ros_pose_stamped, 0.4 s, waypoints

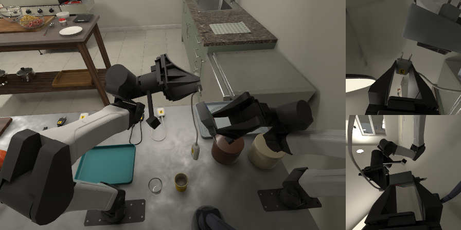R 192 -20 282, -18 93 31, -96 -10 -25, 44. L 243 25 380, -3 -96 27, 25 -27 -93, 34. Camera -93 99 640, 67 -3 -74, -7 -100 -3
right_pose: {position: {x: 0.1917, y: -0.0203, z: 0.2816}, orientation: {x: -0.498, y: 0.309, z: 0.550, w: 0.595}}
right_gripper: {position: 0.0435}
left_pose: {position: {x: 0.2426, y: 0.0253, z: 0.3801}, orientation: {x: 0.086, y: 0.597, z: -0.792, w: 0.092}}
left_gripper: {position: 0.0345}

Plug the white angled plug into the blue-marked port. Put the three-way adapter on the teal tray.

right_pose: {position: {x: 0.1919, y: -0.0202, z: 0.2814}, orientation: {x: -0.498, y: 0.310, z: 0.550, w: 0.595}}
right_gripper: {position: 0.0335}
left_pose: {position: {x: 0.2377, y: 0.0258, z: 0.3818}, orientation: {x: 0.100, y: 0.590, z: -0.795, w: 0.097}}
left_gripper: {position: 0.0245}
